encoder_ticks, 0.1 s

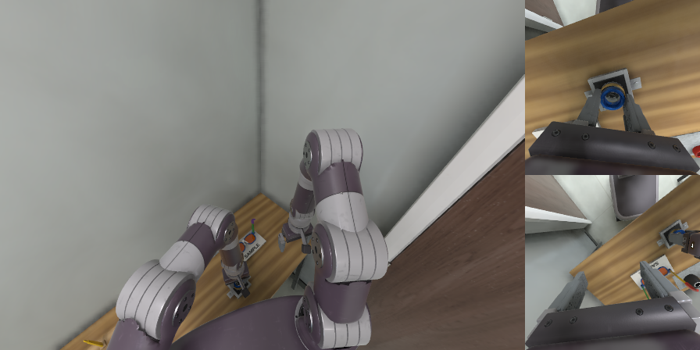R joints 15 21 28 124 0 8 -15, 322 -260 234, 0 0 -100, 0 100 0, 94. L joints -39 59 30 90 3 1 36, 322 -26 48, 0 0 -100, 0 100 0, 41. Torso joints 888. Base. Camera 19 -29 948, 68 -23 -70, -33 -95 0
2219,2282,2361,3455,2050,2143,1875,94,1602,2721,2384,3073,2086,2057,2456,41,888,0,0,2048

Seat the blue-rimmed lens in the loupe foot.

2219,2281,2361,3455,2050,2143,1876,94,1606,2683,2462,3017,2155,2073,2383,55,888,0,0,2048
